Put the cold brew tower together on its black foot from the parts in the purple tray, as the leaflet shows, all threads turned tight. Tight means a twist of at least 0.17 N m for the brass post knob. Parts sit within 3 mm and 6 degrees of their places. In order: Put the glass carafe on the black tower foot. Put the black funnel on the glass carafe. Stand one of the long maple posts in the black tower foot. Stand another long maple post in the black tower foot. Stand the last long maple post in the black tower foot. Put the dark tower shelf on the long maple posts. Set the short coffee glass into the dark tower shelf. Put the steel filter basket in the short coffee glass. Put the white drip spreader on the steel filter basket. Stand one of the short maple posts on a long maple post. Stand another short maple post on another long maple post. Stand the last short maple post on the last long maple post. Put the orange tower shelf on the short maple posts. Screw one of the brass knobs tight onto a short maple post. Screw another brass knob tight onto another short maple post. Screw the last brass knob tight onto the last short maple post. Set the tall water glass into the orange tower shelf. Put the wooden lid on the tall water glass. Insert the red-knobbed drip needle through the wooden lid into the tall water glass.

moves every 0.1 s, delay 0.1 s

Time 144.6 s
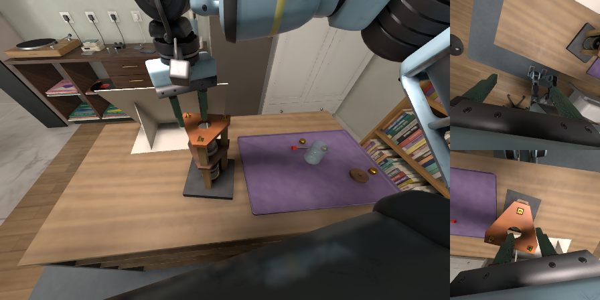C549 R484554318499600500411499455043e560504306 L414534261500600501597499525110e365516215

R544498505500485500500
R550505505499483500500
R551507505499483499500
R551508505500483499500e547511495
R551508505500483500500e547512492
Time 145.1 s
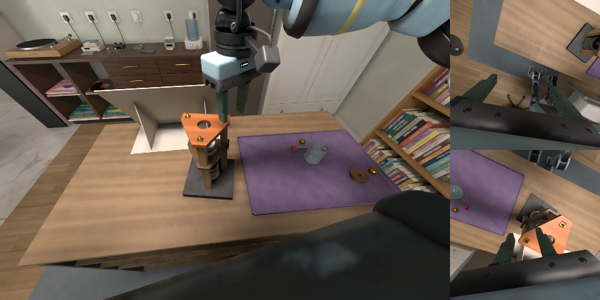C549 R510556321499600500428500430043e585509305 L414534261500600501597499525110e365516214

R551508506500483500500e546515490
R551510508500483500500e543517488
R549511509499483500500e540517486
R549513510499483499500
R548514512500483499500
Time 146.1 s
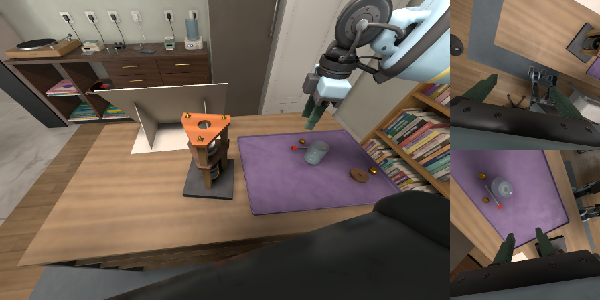C549 R563571334499600500486499401043e624528288 L414533261500600501597499525110e365516215

R543522518501482499500
R543523519500482499500
R542524520500483500500
R541523521501483500500
R542524521501483500500e505506493
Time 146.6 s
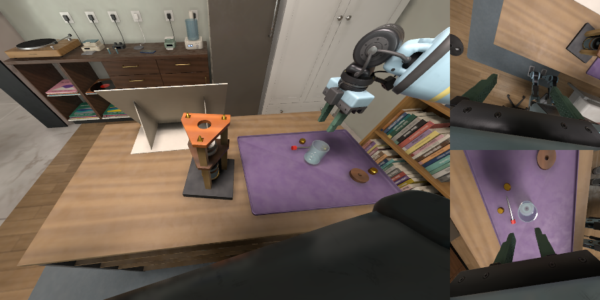C549 R586583344499600500519500402040e631536282 L414533261500600501597499525110e365516214

R541524520500483500500
R538525519501482499500
R534529517501483499500
R526531513500488500500
R516532508500494500500
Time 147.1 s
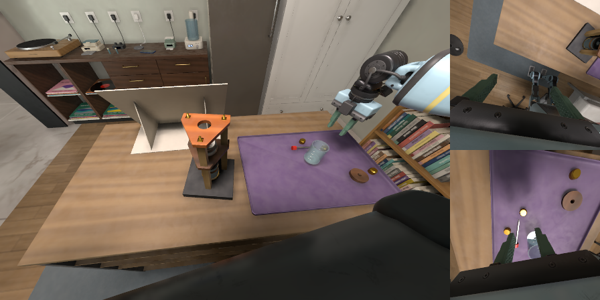C549 R605598354499600500546500411040e632540281 L414534261500600501597499525110e365516214

R508533505
R503532502
R501529500
R500523500
R500513500
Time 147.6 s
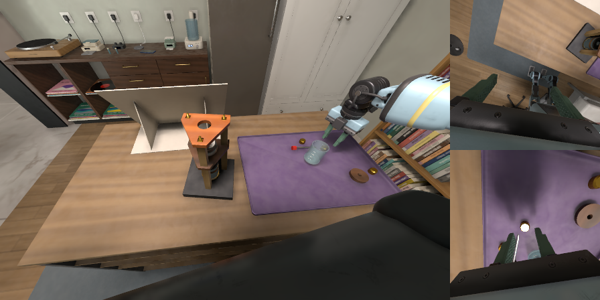C549 R608615355499600500548500412040e630544283 L414534261500600501597499525110e365516215

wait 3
R500500500
hold
hold
R500509500e498499503
R499518500
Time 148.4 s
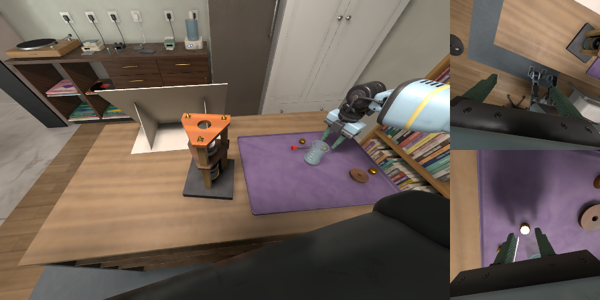C549 R608616355499600500548500412040e630544284 L414534261500600501597499525110e365516215

R499520500
R500518500
R501511500
hold
hold
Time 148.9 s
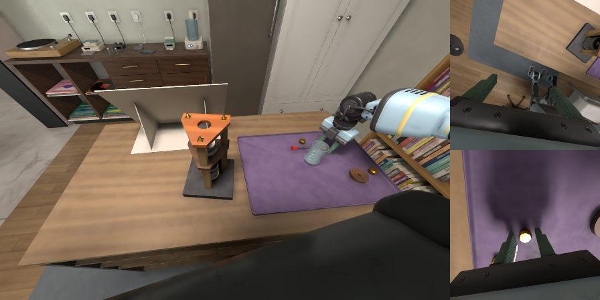C549 R607625355499600500548500412040e629546285 L414534261500600501597499525110e365516214

R499499500501500500460
hold
R500500500500500500500
hold
hold
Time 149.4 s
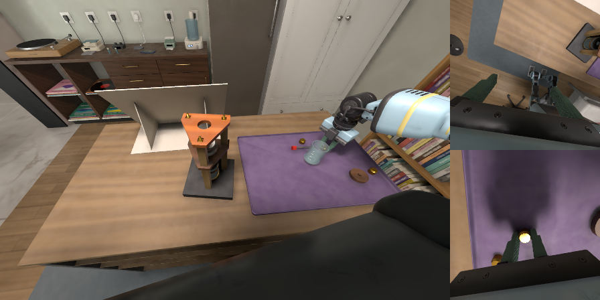C549 R607624355499600501548501412023e629546285 L414534261500600501597499525110e365516215

hold
R500489500
R499477500
R495467500500499500500
R489462500500498500500
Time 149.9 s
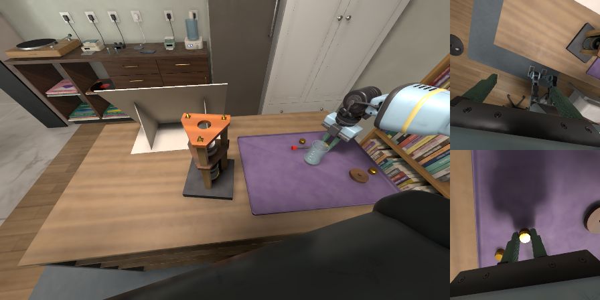C549 R607616355499600501548501412023e630544283 L414534261500600501597499525110e364516215

R477462501500491500500
R466465501499485500500
R459469500499482500500e489487513
R455471500500482500500
R455472500500482500500
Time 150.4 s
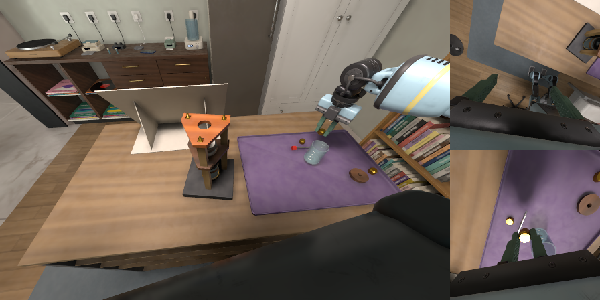C549 R588597355499600501569501428023e626538288 L414534261500600501597499525110e365516215

R454472500500482500500
R454472501500482500500
R455472500499482500500
R454472498499482500500e475485518
R454473497500482500500e475484516
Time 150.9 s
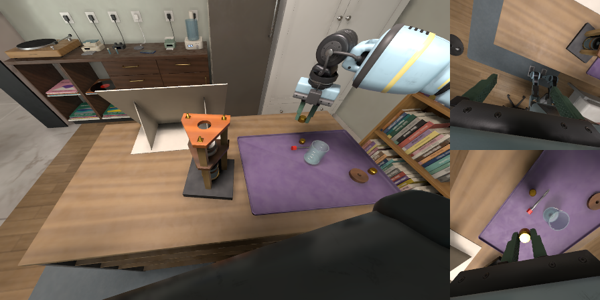C549 R563582355500600500590500456023e615532298 L414534261500600501597500525110e364516215

R455475496500482501500e474484515
R455477495500482501500
R454477494500482500500
R454479492500482500500
R453479491500482500500
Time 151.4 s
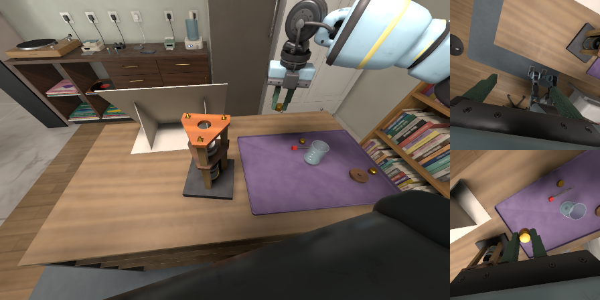C549 R538569352500600500599500489023e600524305 L414534261500600501597500525110e365516215

R453480489500483500500
R452481487500483501500e465487509
R452483485500482501500e465488507
R452485484500482500500e464489505
R452486482500482500500
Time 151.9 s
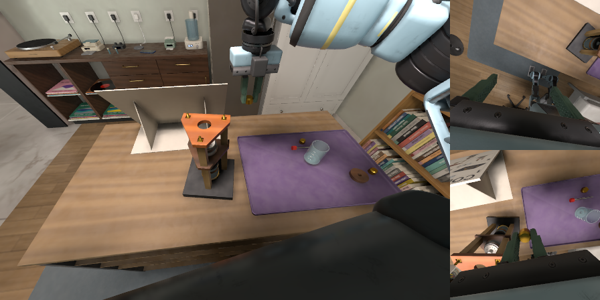C549 R512559344499600500597501523023e580518310 L414534261500600501597500525110e365516215

R452486481500482500500
R453487481500483500500
R452488481500483501500
R452488481500482501500
R457492482501483500500
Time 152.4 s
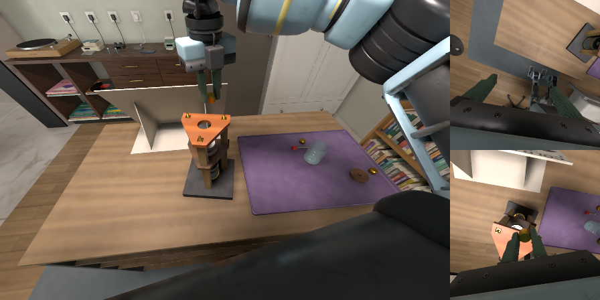C549 R486552334499600499584501554023e558514310 L414534261500600501597500525110e365516215

R463498485501486500500e467494493
R477508491500492500500e481499496
R492514497e496506501
R500511500
R501503501500500501500
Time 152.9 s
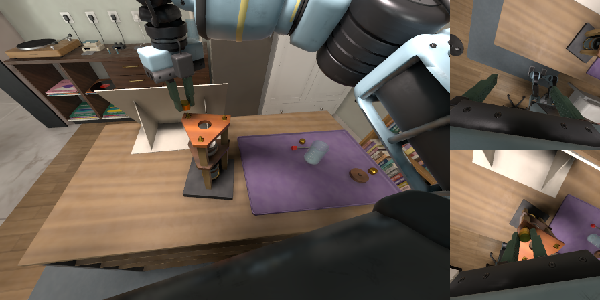C549 R475556329500600500576501565023e549515309 L414534261500600501597499525110e365516214

hold
hold
hold
hold
R501504499
R501508499
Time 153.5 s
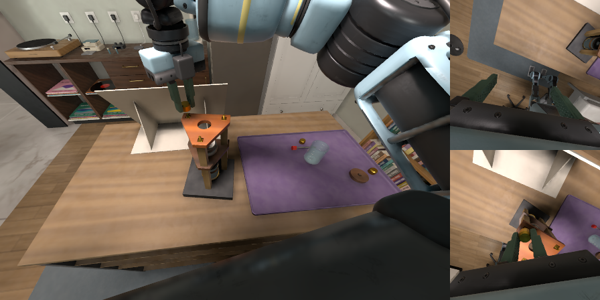C549 R476556329499600500576501565023e549515310 L414534261500600501597499525110e365516215

R500509500
R500508500
R500507500
R500506500
R500504500
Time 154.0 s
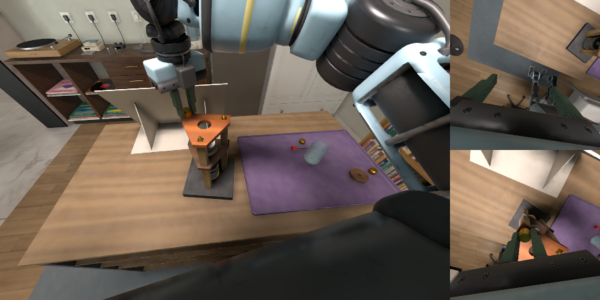C549 R476560329499600500576501565023e550518310 L414534261500600501597499525110e365516215

hold
hold
R500502500500522500500
R500502500500545500500
R500502500500554500500
R500502500500555500500e501492497
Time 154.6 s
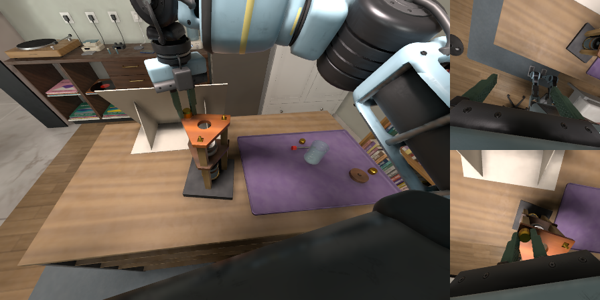C549 R476561330499600500596501528023e550516310 L414534261500600501597499525110e365516215

R500502500500555500500
R500502500501555500500
R500501501501555500500
R500501501500555500500e498490496
R500501501500555500500
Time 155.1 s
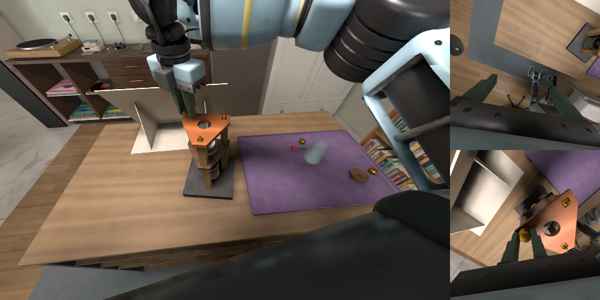C549 R476560329499600501574501432023e550511308 L414534261500600501597499525110e365516215

R500501500501555500500
R500501500501555500500
R500501501501554500500e498491495
R500501501500554500500
R500501501500555500500
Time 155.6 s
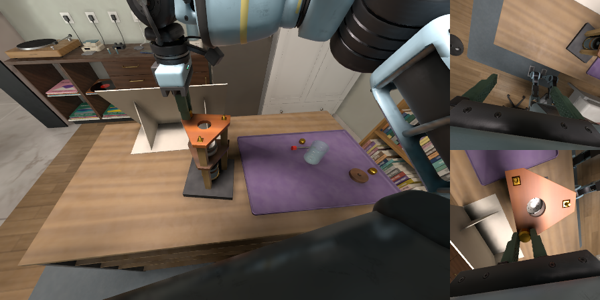C549 R475561329500600500480500402023e549507306 L414534261500600501597499525110e365516215

R501501501501554500500e497487493
R501501501501554500500
R500501501501554500500
R500500501501555500500
R501500501501555499500
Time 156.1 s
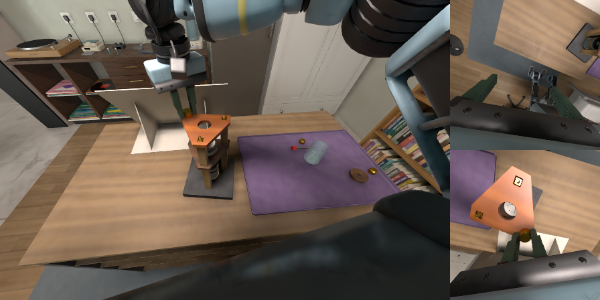C549 R475561330500600499406500466023e547502303 L414534261500600501597499525110e365516215

R501500501501553500500
R500500500501554500500e495487490
R500500500500554500500
R500500501500555500500
R501500501500554500500
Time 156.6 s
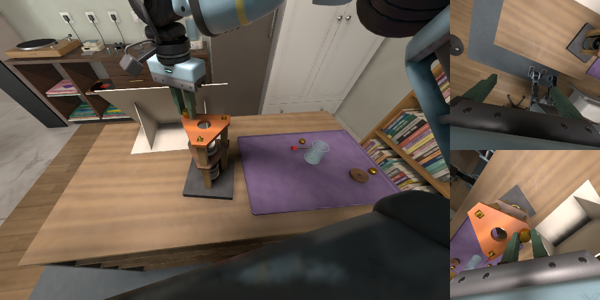C549 R476561330500600499429501570023e545496298 L414534261500600501597499525110e365516215

R501499500501554500500
R500499500501550500500e492488488
R500499501500531500500
R500499501500511500500
hold
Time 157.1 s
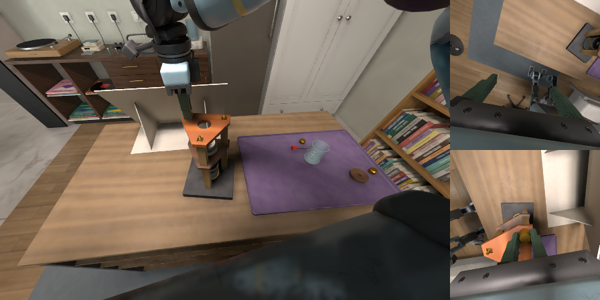C549 R476561330500600499490501599023e542492294 L414534261500600501597499525110e365516215

hold
R500500500500497500510
R500500499500491500500e504505506
R500501499500474500500e511518518
R500501500500457500500e514527524
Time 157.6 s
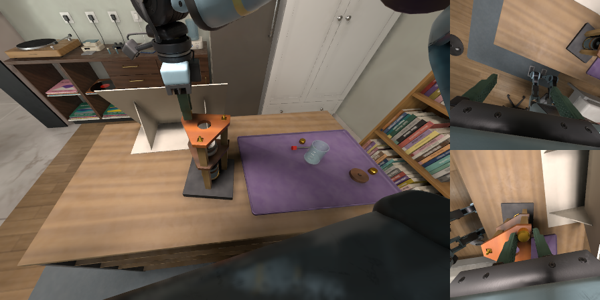C549 R476561329500600499478501598033e545495298 L414534261500600501597499525110e365516215

R500501501500449499500
R499500500500447499500
R499500499500448500500
R500500499499448500500
R500500500499447500500
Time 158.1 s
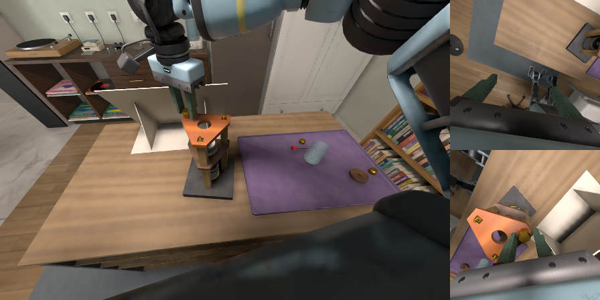C549 R476561330501600499408501539033e548504304 L414534261500600501597499525110e365516215

R500501501500447500500
R500501500500448500500
R500500499500447500500
R499500499500446500500e501506503
R500500500500448500500
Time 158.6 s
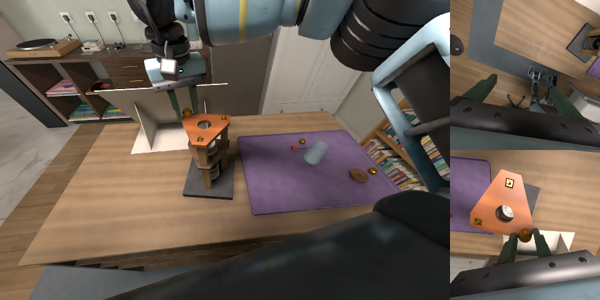C549 R475561330501600500424501435033e549509307 L414534261500600501597499525110e365516215

R500500500500447499500
R500500500499447499500e500503501
R500501499499448500500
R500500499499447500500
R500500500500447500500
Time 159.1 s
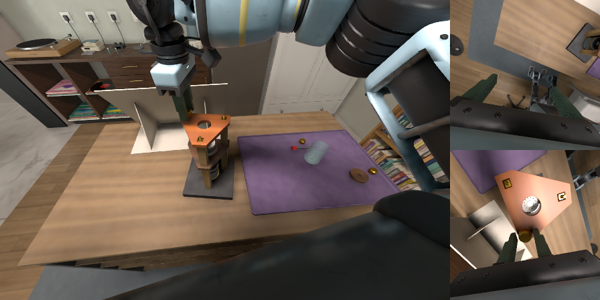C549 R476561329500600501503501400033e549512308 L414534261500600501597499525110e365516215

R499500500500447500500
R500501500499447500500
R500500500499447500500e501505502
R500500500500447500500
R500500499500447500500
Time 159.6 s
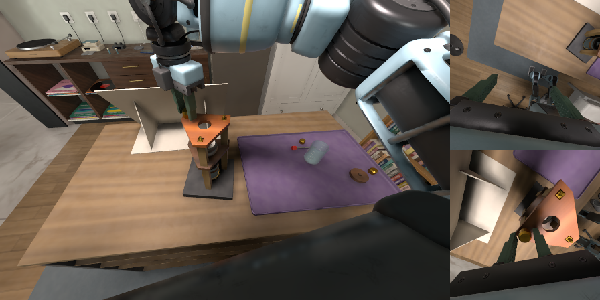C549 R476561330499600500585501448033e550516310 L414534261500600501597499525110e365516214

R500501500500447499500
R500500500500447500500
R500500500499447500500
R500500500499452499483
R500501500500471500500
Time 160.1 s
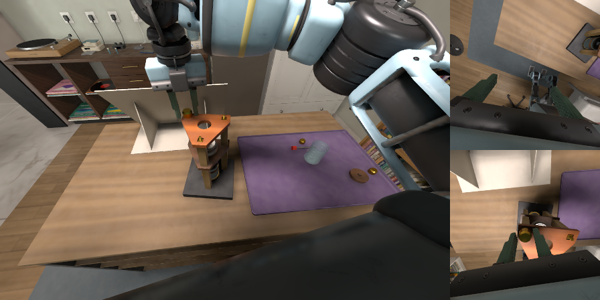C549 R476561330499600500590501543033e549521311 L414534261500600501597499525110e364516215

R500500500500497500500e500496499
R500500500500524500500
R500500500501543500500
R500500500501551500492
R500500500500552500500
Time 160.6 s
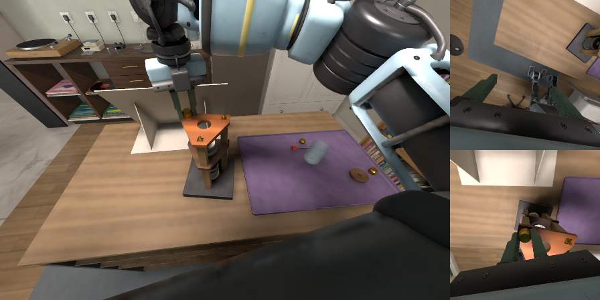C549 R476561329499600500599501517024e550518311 L414534261500600501597499525110e365516215

R500500500500552500500
R500500500501552500500e500491497
R500500500501551500500
R500500500501552500500
R500500501500552500500
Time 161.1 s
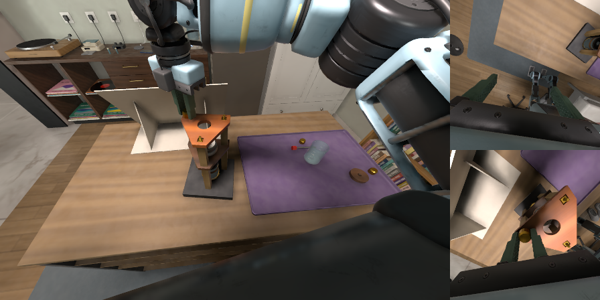C549 R476561329500600501569501428024e550515309 L414534261500600501597499525110e365516215

R500500501500552500500
R500500500501552500500e499490496
R500500500501552500500
R500500501501552500500
R501500501501551500500
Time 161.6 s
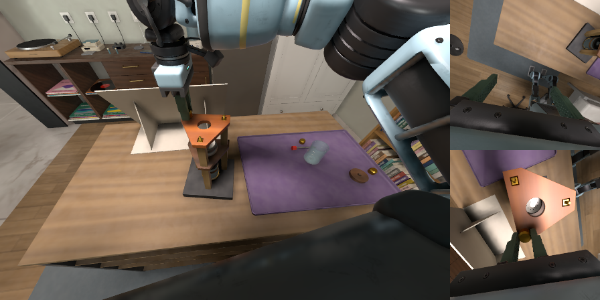C549 R475561330500600500469500405024e549511308 L414534261500600501597499525110e365516215

R501500501501551500500e498490495
R501500501501552500500
R500500501501552500500
R500500501500552499500
R501500500500552499500e496489494
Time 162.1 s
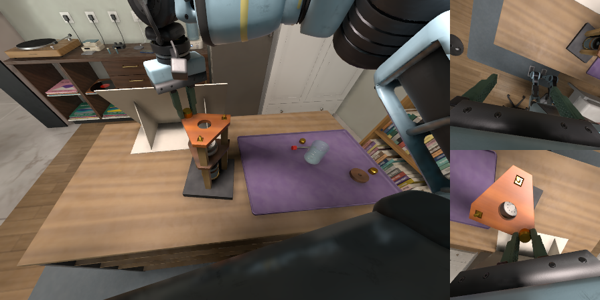C549 R475561330500600500407500464024e548506305 L414533261500600501597499525110e365516215

R501500500501551500500
R501500500501552500500
R500500500500552500500
R500500500500552500500
R500500501500552500500e495488491
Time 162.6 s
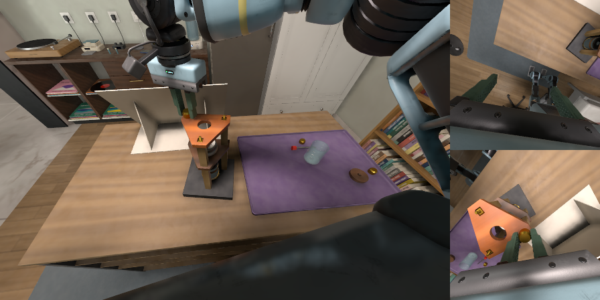C549 R476561330500600499417501556024e547501302 L414534261500600501597499525110e365516215

R501499501500552500500
R500499500501553500500
R500499500501552500500
R500499500500548500500
R500499500500530500500
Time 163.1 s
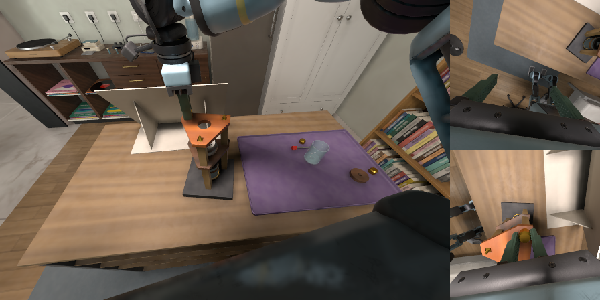C549 R476561329500600499500501600024e545495297 L414533261500600501597499525110e365516215

R500499500500511500500
hold
hold
hold
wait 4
R500498500500497500510
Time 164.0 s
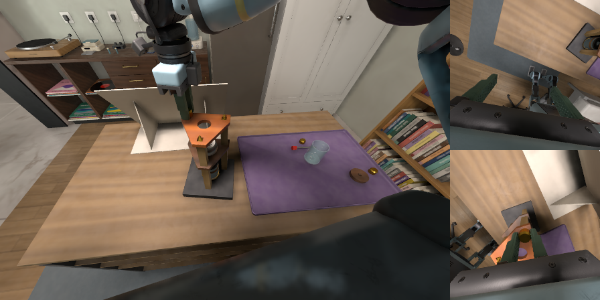C549 R476561329500600499518501598024e545494297 L414533261500600501597499525110e365516214

R500498500500491500509
R501500500500474500500
R500501500500456499500
R500501500500447499500
R499500500500446500500
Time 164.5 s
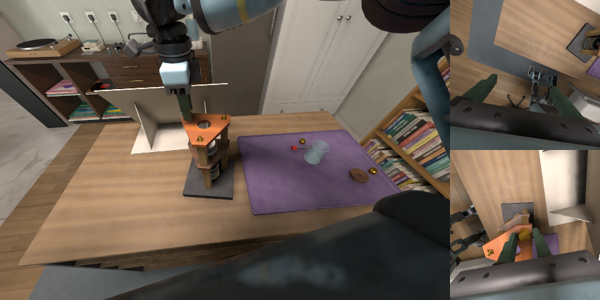C549 R476561329500600499470501595033e546498300 L414533261500600501597499525110e365516214

R500500500500446500500
R500501500500447500500e502508506
R500501499499446500500
R499500500499446500500
R500500500500446500500
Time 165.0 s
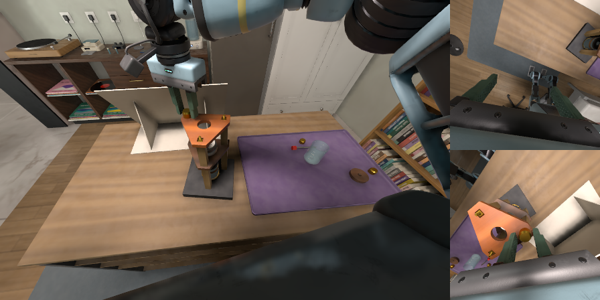C549 R476561329501600499403501525033e548504304 L414534261500600501597499525110e365516215

R500500500500446500500
R500501500500446499500
R499500500500446500500e501507504
R499500499500446500500
R500500499500446500500
